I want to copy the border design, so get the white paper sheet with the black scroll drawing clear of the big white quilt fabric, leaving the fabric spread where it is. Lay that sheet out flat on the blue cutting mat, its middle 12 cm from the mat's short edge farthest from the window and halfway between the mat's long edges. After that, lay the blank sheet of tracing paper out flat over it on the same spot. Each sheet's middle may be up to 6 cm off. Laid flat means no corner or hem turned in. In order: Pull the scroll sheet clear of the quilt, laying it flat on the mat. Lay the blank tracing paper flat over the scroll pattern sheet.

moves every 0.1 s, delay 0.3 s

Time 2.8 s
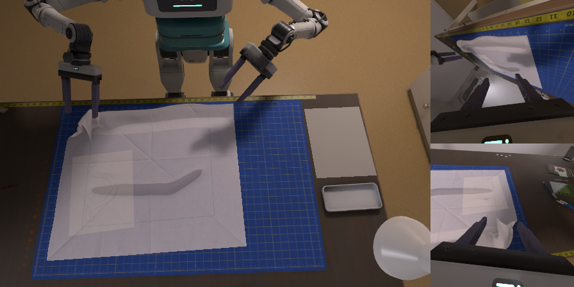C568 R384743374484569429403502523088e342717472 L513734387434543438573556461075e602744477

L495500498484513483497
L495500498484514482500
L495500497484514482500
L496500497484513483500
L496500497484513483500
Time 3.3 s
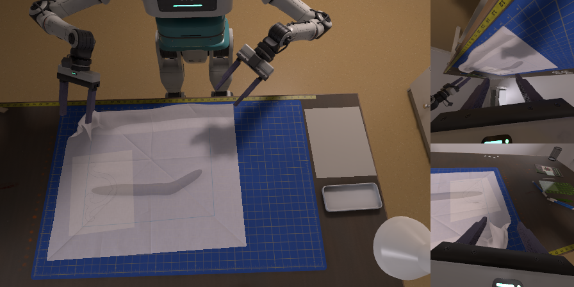C568 R379744371476567430405500532088e344722469 L510734386434546441571513431075e603739471

L495499498484513482500
L494499497484513482497
L493499497483513483500
L493498497483514483500
L491498498484514483500
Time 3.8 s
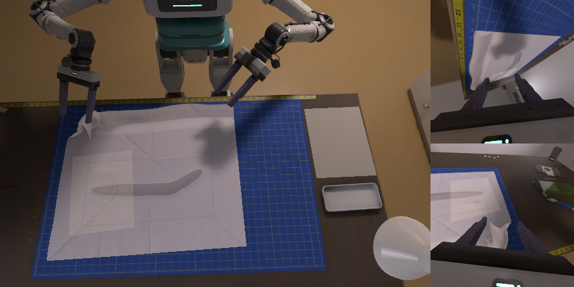C568 R379744371476567429405500532088e344722469 L507734384436551443545464418069e603735463

L490498498484513483495
L489498498484513483500
L486498498484514483496
L481498498484514483500
L475498498483514484496
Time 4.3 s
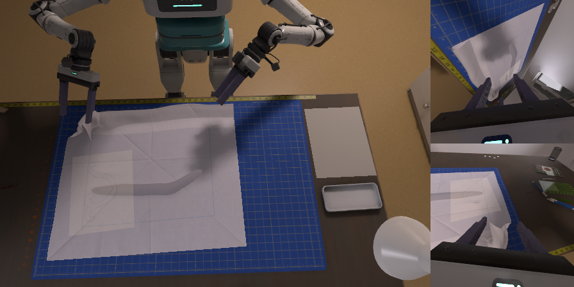C568 R379744371476567430405500532088e344722469 L502733383438553443511433426064e601734457

L472498499483514484500
L472499500483514484495
L473499500483514484500
L473499501484514485496
L474499502484514485500
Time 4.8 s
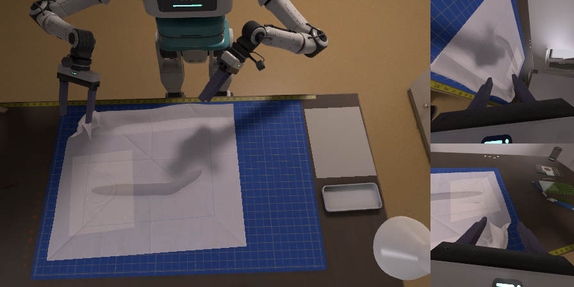C568 R379744371476567430405500532088e344722469 L490732382440554442469417454051e593733444

L475499502483514484496
L476500503483513484500
L477501503483513484496
L478500503483513484500
L478500503483513484495
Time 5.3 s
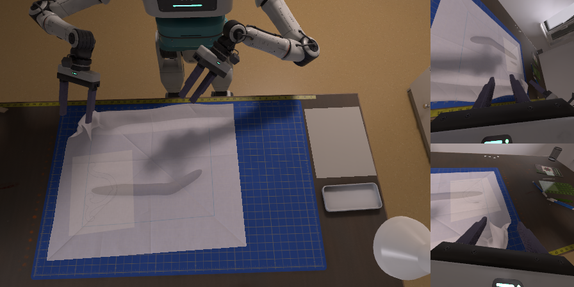C568 R379744371476567430405500532088e344722469 L475732383440554440436423494043e583730431

L479501503483513483500
L480502504483513483496
L481502504484513483500
L482502503484513483497
L483502503484512484500
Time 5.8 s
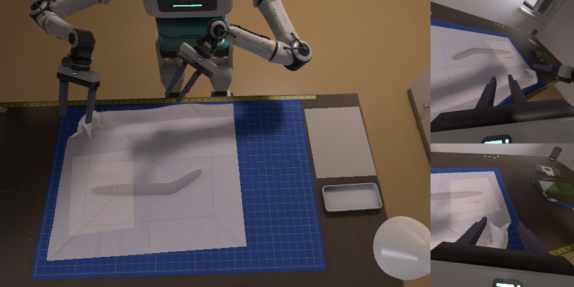C568 R379744371476567430405500532088e344722469 L463732385443553437419452534030e573724422

L484502504484512485500
L487502503488509488500
L492501501492506492500
L496501501496503496500
Le498503500
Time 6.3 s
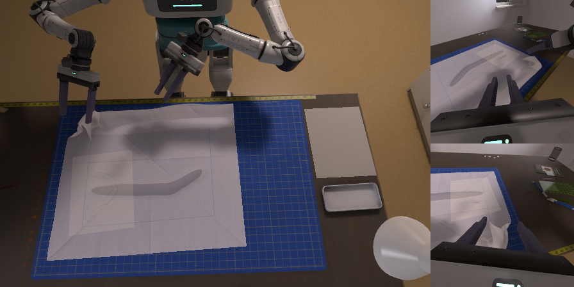C568 R379744371476567430405500532088e344722469 L454733386444550435422492562027e564717416

L500500500500500500500
hold
L500500500
R500504500
R499510500499500500500
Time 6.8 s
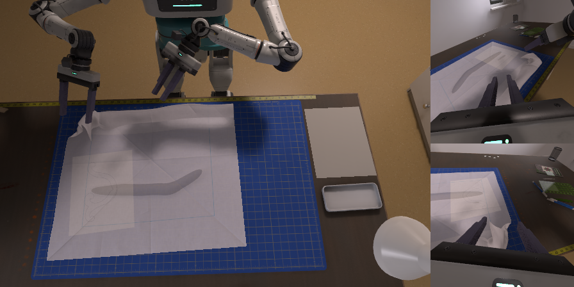C568 R379744371476567429405500532088e344722469 L452734387444550434424500565027e562715415

R499520499497500501500
R499530499496500502500
R499531500496500501500
R499525500497500501500
R500518500
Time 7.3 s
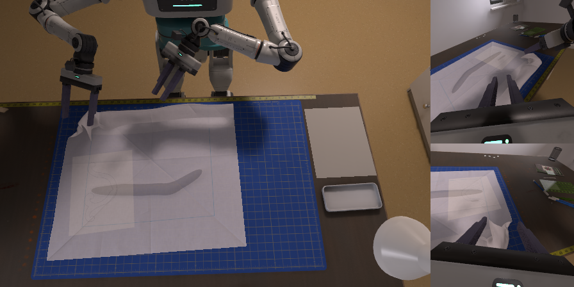C568 R379751371475564428405500532088e343722471 L452734387444550434424500565027e562715415

R500515500
R500513500
R500512500
R501508500
hold
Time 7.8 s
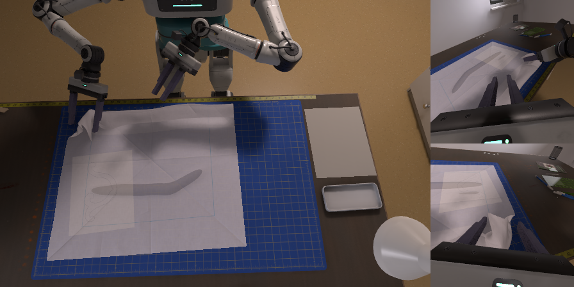C568 R378762371474562425405500532088e344725475 L452734387444550434424500565027e562715415

hold
R500503500501500500489
R501502500
R503501499501500500479
R504501499
R504500499500500500490
